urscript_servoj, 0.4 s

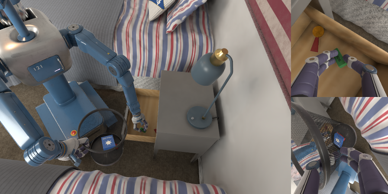R joints 130 -8 65 35 -70 72, 634 -51 481, -8 45 -89, 16 -88 -45, 1, tips 0 -9 144, 12 9 145, -12 9 145. L joints 89 13 79 157 -16 -94, 580 318 65, 42 0 -91, -22 -97 -10, 15, tips 0 17 145, 12 -12 145, -12 -17 147. Torso joints 489. Camera 990 -12 1256, -43 37 -83, 63 78 2
servoj([2.2710, -0.1447, 1.1333, 0.6035, -1.2160, 1.2614]) # right
rq_move(253) # right
set_thumb([0.000, -0.009, 0.144]) # right
set_index([0.012, 0.009, 0.145]) # right
set_middle([-0.012, 0.009, 0.145]) # right
servoj([1.5583, 0.2291, 1.3740, 2.7488, -0.2814, -1.6460]) # left
rq_move(225) # left
set_thumb([0.000, 0.017, 0.145]) # left
set_index([0.012, -0.012, 0.145]) # left
set_middle([-0.012, -0.017, 0.147]) # left
set_torso([0.489])

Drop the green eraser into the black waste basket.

servoj([2.2724, -0.1375, 1.1362, 0.6166, -1.2205, 1.2514]) # right
rq_move(255) # right
set_thumb([0.000, 0.012, 0.131]) # right
set_index([0.012, -0.005, 0.140]) # right
set_middle([-0.012, -0.007, 0.138]) # right
servoj([1.5966, 0.2364, 1.4268, 2.7316, -0.2794, -1.6421]) # left
rq_move(254) # left
set_thumb([0.000, 0.013, 0.144]) # left
set_index([0.012, -0.011, 0.145]) # left
set_middle([-0.012, -0.010, 0.144]) # left
